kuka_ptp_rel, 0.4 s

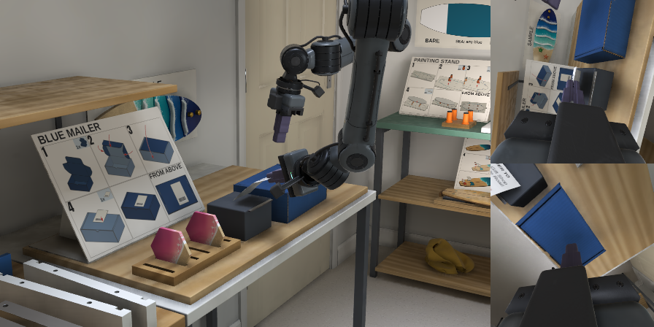R joints -5 9 -58 98 43 -78 -32, 285 -13 206, 18 1 -98, 72 -68 13, 0. L joints -7 47 -76 75 39 32 -42, 248 218 166, 68 -67 -31, -32 11 -94, 0. Torso joints 756. Base. Camera -61 1681 589, 24 -94 -25, -97 -25 -1

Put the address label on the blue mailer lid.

R: PTP_REL {A1 0.00, A2 -0.13, A3 -0.02, A4 -0.13, A5 -0.02, A6 0.07, A7 0.03}
R: GRIP(0.2)
L: PTP_REL {A1 0.16, A2 -7.05, A3 -1.90, A4 5.44, A5 -1.05, A6 -9.68, A7 -8.44}
L: GRIP(0.1)
